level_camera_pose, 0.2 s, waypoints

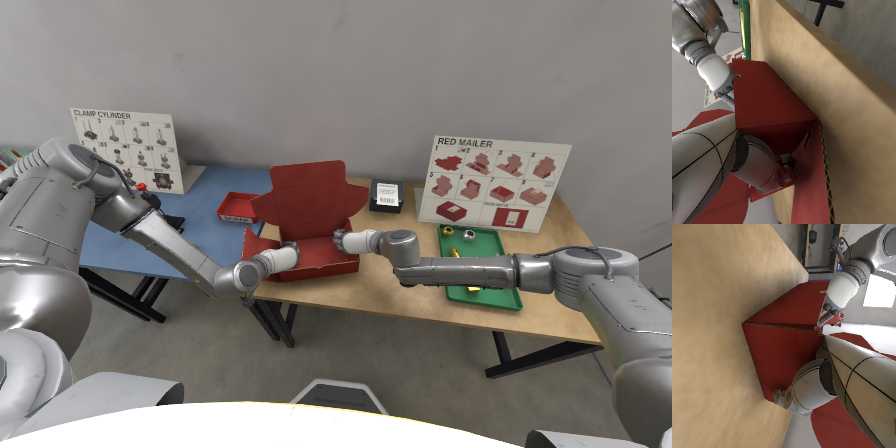R 51 632 471, -5 61 79, -99 9 -13, 18, tips 17 43 133, 24 80 135, 7 75 135, -11 75 131. L -167 647 422, -23 62 75, -97 -8 -23, 0, tips 17 -41 134, 26 -54 134, 6 -54 134, -11 -53 131. Base. Head 6 50. Camera 671, 0 77 64, 100 0 0
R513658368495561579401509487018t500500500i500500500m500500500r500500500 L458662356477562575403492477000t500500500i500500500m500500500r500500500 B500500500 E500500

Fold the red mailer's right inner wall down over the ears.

R512658368492560579401507485003t503530485i499489498m500493498r500499500 L458664355477560576403492477000t503468484i495515493m500507496r500503499
